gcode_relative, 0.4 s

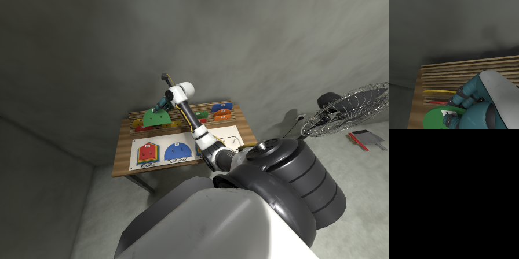R 574 -172 207, 14 85 -51, 75 -42 -51, 0, tips 17 39 123, 22 54 126, 4 51 124, -13 49 121, -26 50 109. Base. Head -37 55. Camera 52 -47 727, 46 -35 -82, -60 -80 0

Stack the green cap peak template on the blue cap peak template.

G91 G1 X-76.4 Y-10.1 Z-42.7 A7.9 B13.7 C1.2 S0.0
M100 (thumb) -1.4 0.1 -0.1
M100 (index) -0.2 -1.2 -0.9
